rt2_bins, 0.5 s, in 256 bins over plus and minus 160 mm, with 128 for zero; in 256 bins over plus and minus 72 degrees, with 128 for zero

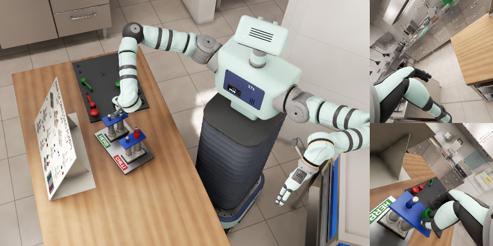R 431 -390 162, 0 -1 -100, -35 -94 1, 18, tips 14 22 104, 17 54 106, 4 52 106. L 418 375 366, 0 0 -100, -100 0 0, 81, tips 13 10 103, 18 -89 104, 3 -90 105. Base. Camera 1137 425 1544, -49 -33 -81, -62 78 6

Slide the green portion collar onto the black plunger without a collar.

0 128 128 124 128 128 128 243 128 126 129 128 128 128 128 128 128 128 128 128 128 128 128 0 128 128 128 128 128 128 128 128 128 128 128 128
